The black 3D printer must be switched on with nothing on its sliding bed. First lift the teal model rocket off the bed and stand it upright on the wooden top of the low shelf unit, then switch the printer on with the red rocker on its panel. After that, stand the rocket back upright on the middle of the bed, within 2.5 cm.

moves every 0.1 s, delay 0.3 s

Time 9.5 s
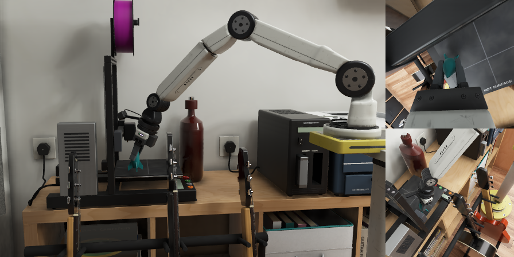C508 R456566543458590509523500597021

R547499511500504500500
R545502511500504500500
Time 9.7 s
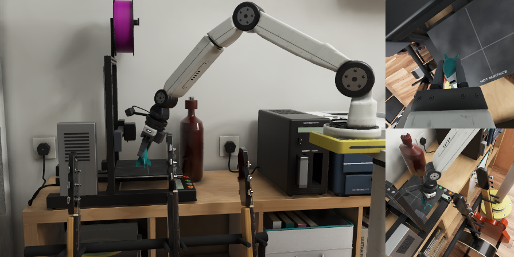C508 R464564544459591510525500597021

R541504511500504500500
R538506510500504500500
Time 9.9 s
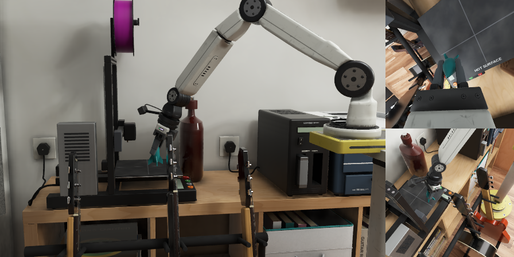C508 R474564547459591512528500596021

R533507509500503500500
R529507507500503499500
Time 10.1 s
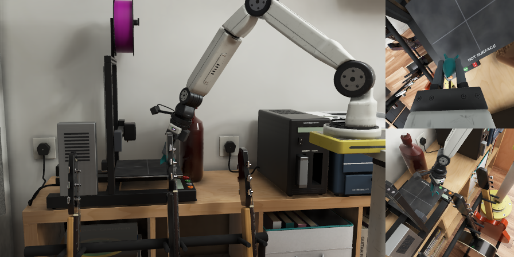C508 R483564549459590513530500595021

R525507506
R521508506500502500500
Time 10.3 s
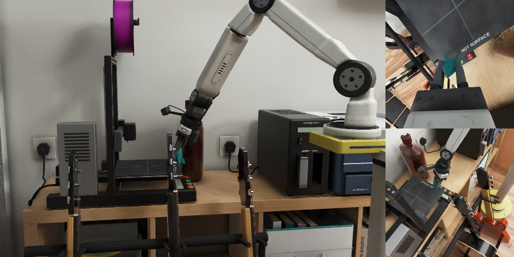C508 R490566551460590514533500594021

R519508505
R518509504501502500500
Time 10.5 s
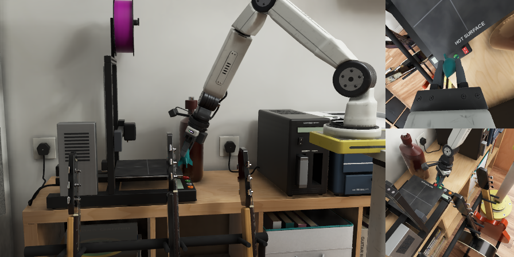C508 R496567552461591514535500594021

R517509503
R517511503500502500500
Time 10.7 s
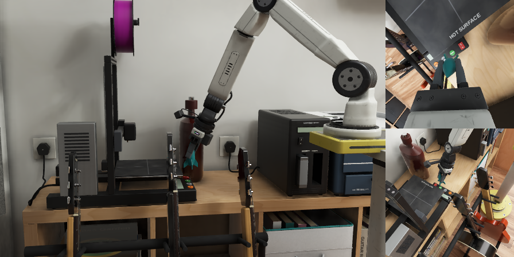C508 R500569554461591515536500593021

R517511504
R517514504500501501500
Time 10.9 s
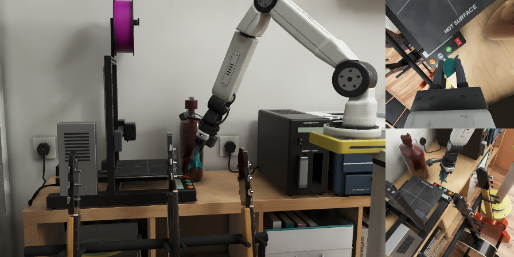C508 R504571554461591516537500593021

R519518504501502500500
R519521503501502500500
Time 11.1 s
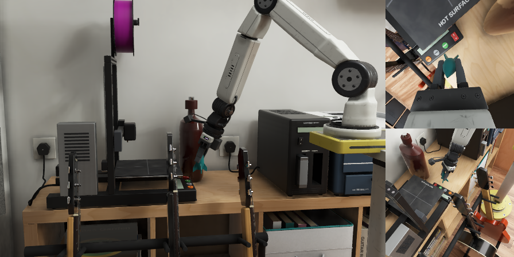C508 R507573555461591516538500592021

R515522503
R511522502500501500500
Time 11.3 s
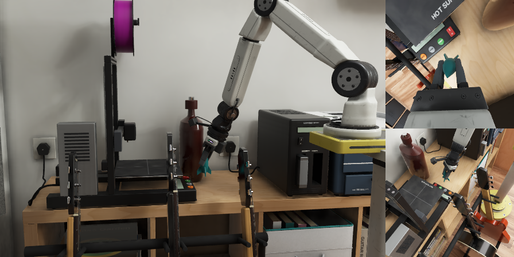C508 R511577556461591517540500592021

R506520501
R503518501
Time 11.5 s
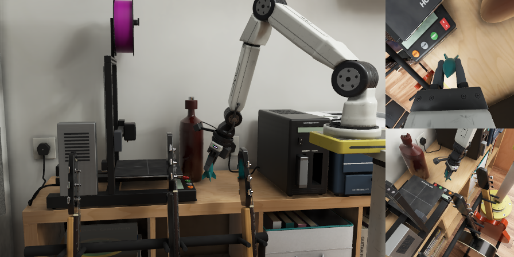C508 R515582556461591517540500592021

R501515501
R500511500
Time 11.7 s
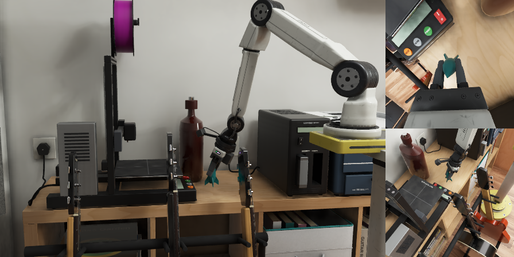C508 R516586556462591517541500591021

R500508499
R500505500
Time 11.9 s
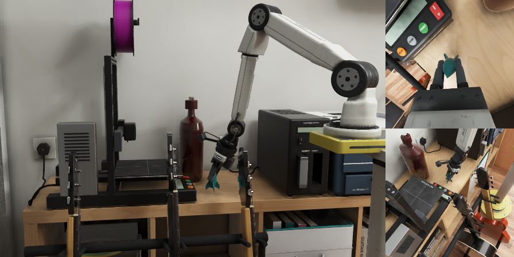C508 R516590557461591517541500591021

R500503500
hold
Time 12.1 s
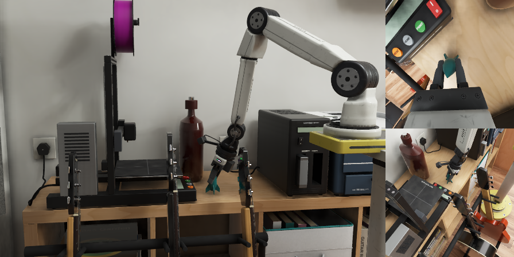C508 R517592557462591517541500591021

hold
R500500500500500500529
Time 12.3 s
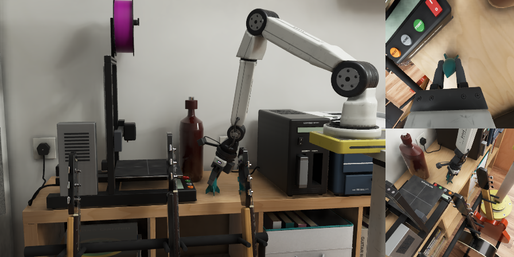C508 R517592557461591517541500591021

hold
hold
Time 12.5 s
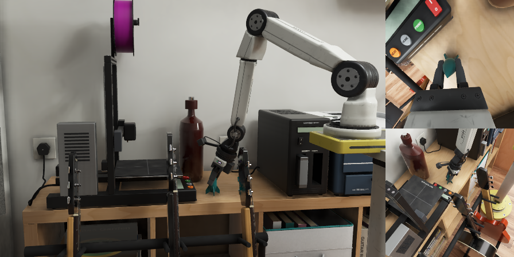C508 R517592557461591517541500591021

hold
hold
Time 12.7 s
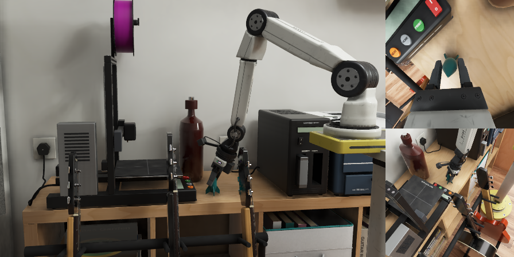C508 R517592557462591517541500591050

hold
R501492499
R501484499
R497480501500498500500
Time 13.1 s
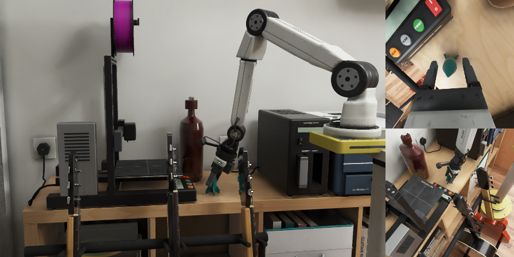C508 R517592557461591517541500591050

R491480504
R483484506500497500500
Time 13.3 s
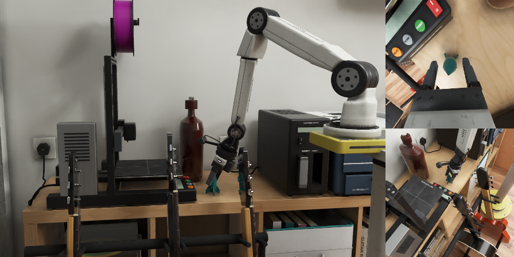C508 R517589556461591517541500591050

R476488507500496500500
R474490505500496500460
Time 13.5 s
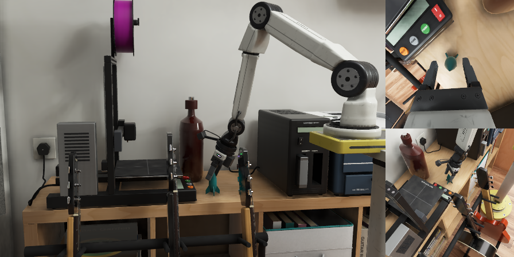C508 R515585557461591517539500592050

R474491502500496501460
R475491500500496501460
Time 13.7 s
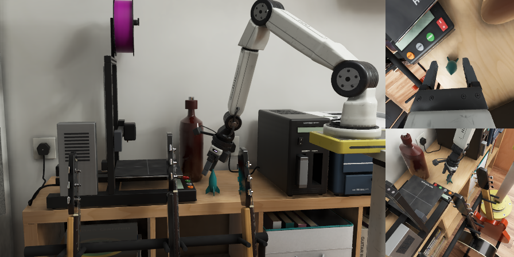C508 R510582559461591516537500593050

R475491498500496500476
R474489495500496500500
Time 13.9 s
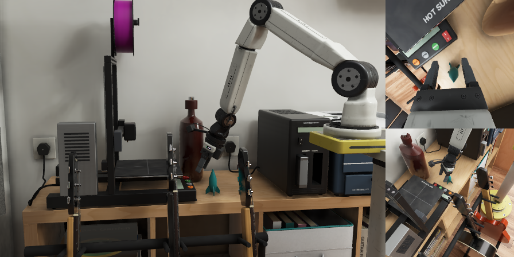C508 R505580559460590515534500594024

R473488493500496500500
R472487492500496501500
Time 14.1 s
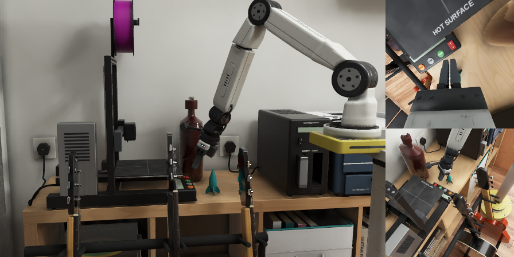C508 R499578559459590514531500595000

R472488492499496501500
R474491492499497500500
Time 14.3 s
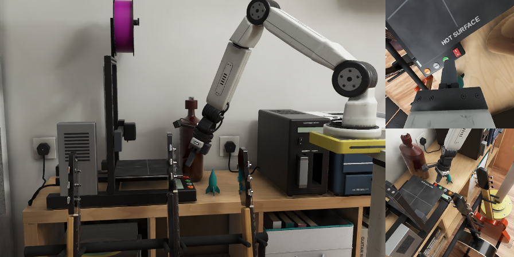C508 R493575557459590513528499596000

R478497494500498500500
R484504496
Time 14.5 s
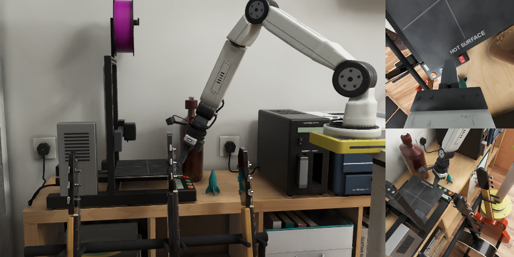C508 R487573556457590511525500597000

R490508498500499500500
R495509499
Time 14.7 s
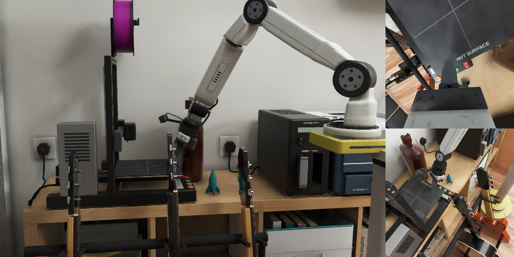C508 R483572554457590510524500597000

R498507499
hold
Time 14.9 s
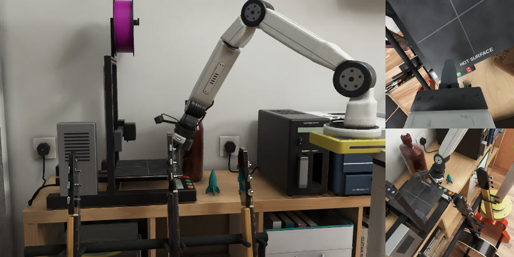C508 R480574554457590510523500597000

hold
hold
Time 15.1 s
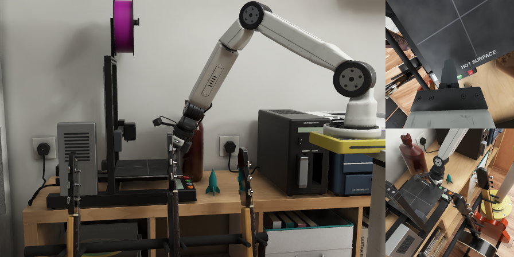C508 R480575553457590510523500597000

R501507501
R500514501
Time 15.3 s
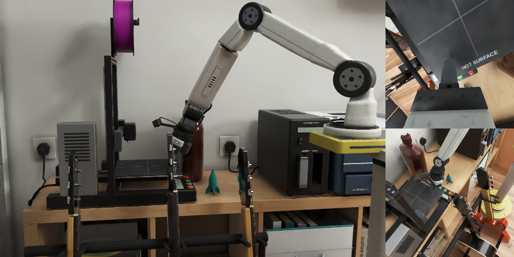C508 R480575553457590510523500597000

R500513500
R499507499
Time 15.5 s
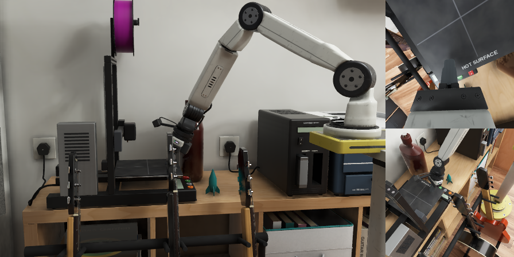C508 R480576553457590510523500597000

R496505499
R490505498
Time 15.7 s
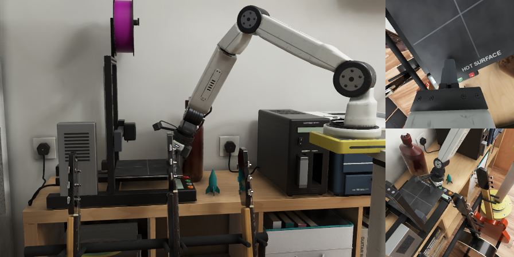C508 R480579554457590510523500597000

R485505497
R483506497
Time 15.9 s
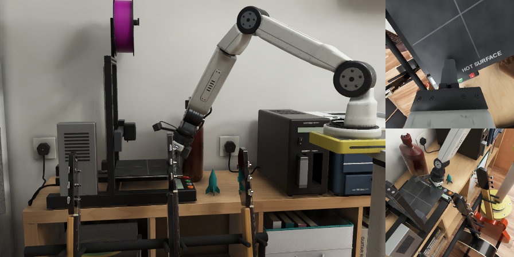C508 R479579554457590510523500597000

R481506497
R480506496
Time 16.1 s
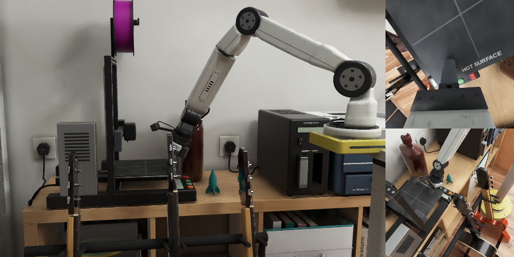C508 R476579553457590510523500597000

R480506497
R482506497
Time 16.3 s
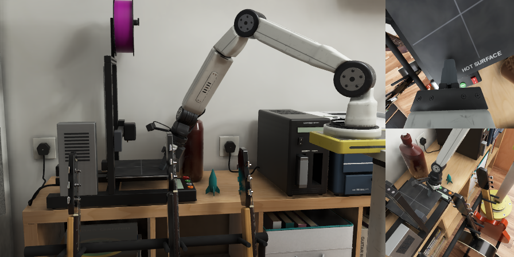C508 R472579553457590510523500597000

R484506497
R487506498
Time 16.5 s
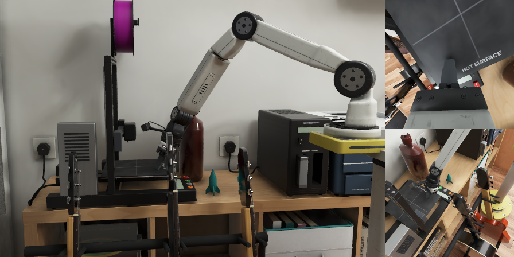C508 R468579552457590510523500597000

R492506498
hold
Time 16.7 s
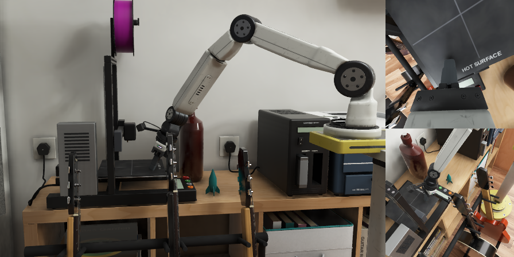C508 R465579551457590510523500597000

hold
hold
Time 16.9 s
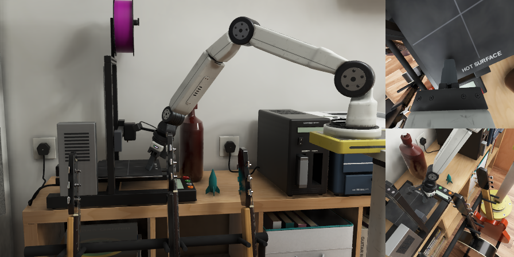C508 R463579551457590510523500597000

R504498501
R508491503500500499500
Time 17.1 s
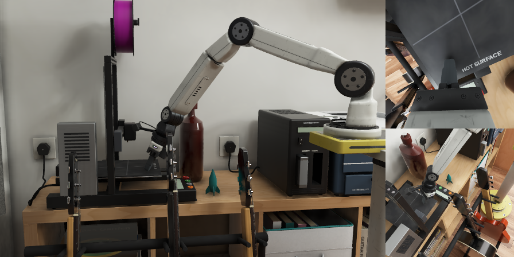C508 R463579551457590510523500597000

R518487508500501499500
R529490513500502498500
R538496518499502497500
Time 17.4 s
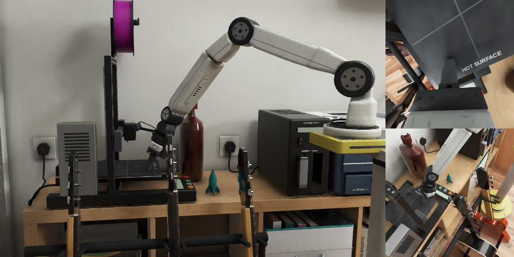C508 R464578551457590510523500597000

R543502520499502497500
R541508518499502497500
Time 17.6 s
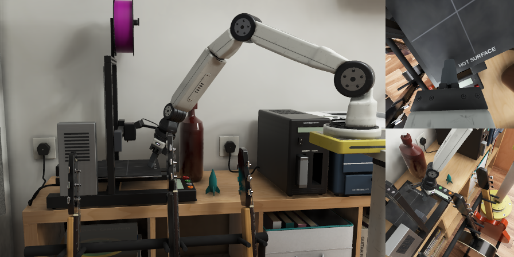C508 R468575553458590510524500597000

R534513515499502497500
R523517510
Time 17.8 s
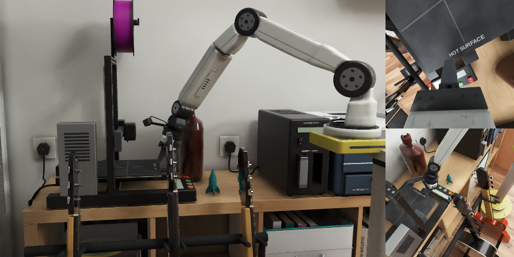C508 R477575557460591510525500597000

R515519507500501499500
R508516503
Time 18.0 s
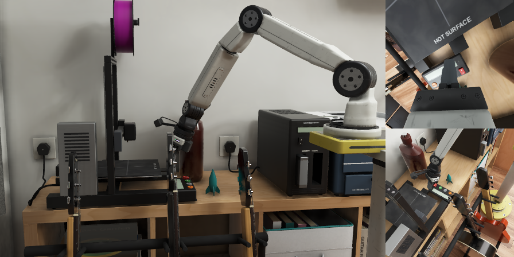C508 R485577561462592510527500596000

R503511501
R501506500
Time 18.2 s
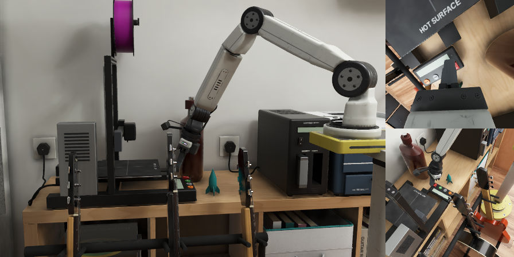C508 R489581563463593510527500596000

hold
hold
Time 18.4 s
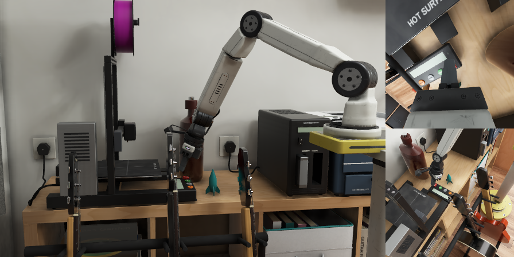C508 R491584564464593511528500596000

hold
R499503500
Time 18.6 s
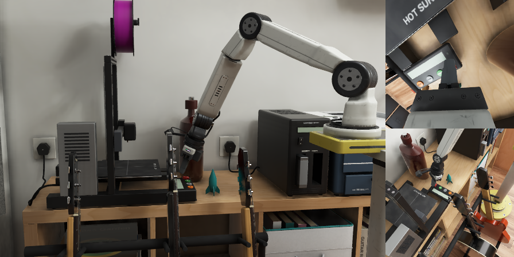C508 R491585564464593511528500596000

R499506500
R500508500
R500508500
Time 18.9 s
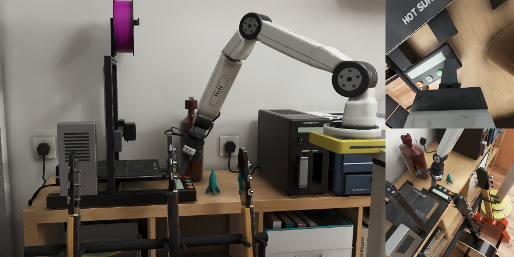C508 R491585564464593511528500596000

hold
hold
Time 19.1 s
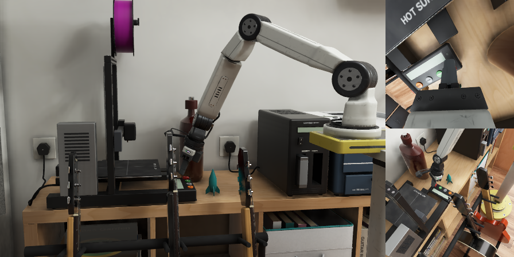C508 R491586564464593511528500596000

hold
R503493499
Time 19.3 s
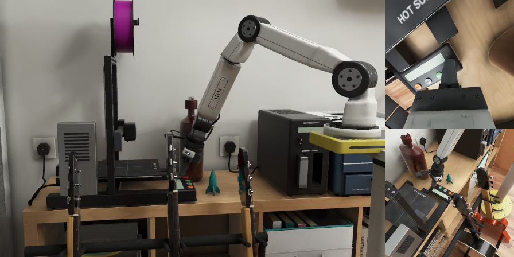C508 R490588564464593511528500596000

R506484498500501500500
R511479497501502502500
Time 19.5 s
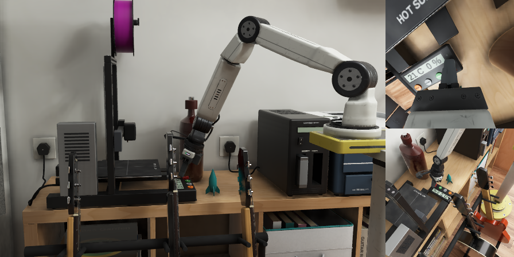C508 R490588564464593511528500596000

R516481495501502503540
R517486495501502503540
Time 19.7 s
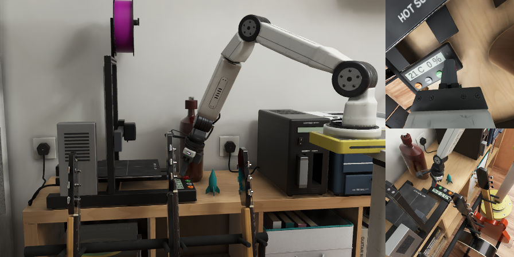C508 R492584563464593511528500596000

R515491495501502503540
R514495495501502503540
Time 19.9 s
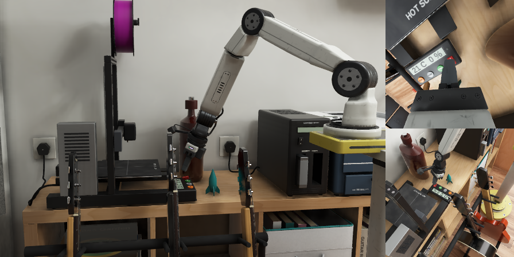C508 R495580562462592512530500595000

R513497496501502502524
R513497496501501502500
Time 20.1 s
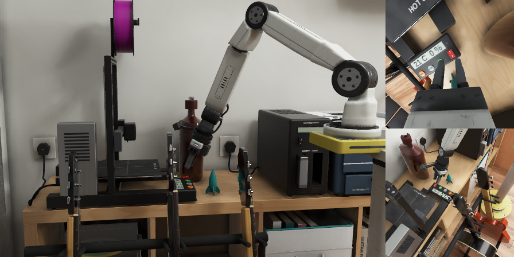C508 R498578561460591513531500595040

R514497495501501503500
R516497495501502503500
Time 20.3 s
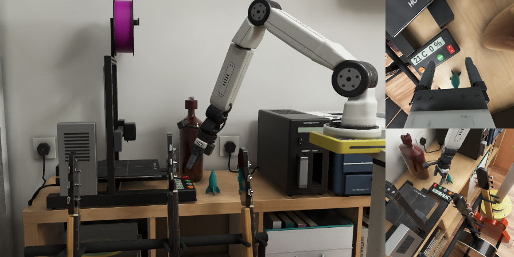C508 R501578560459590514533500594064

R518497495501503503500
R523498493502503504500
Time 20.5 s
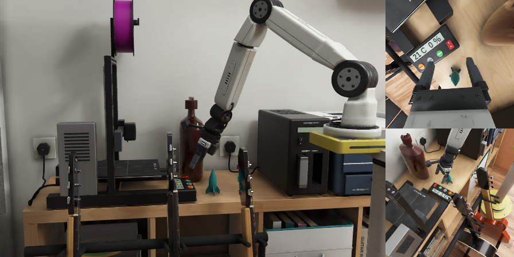C508 R504577559457589515534500594064

R530498490502504505500
R532500491503504505500
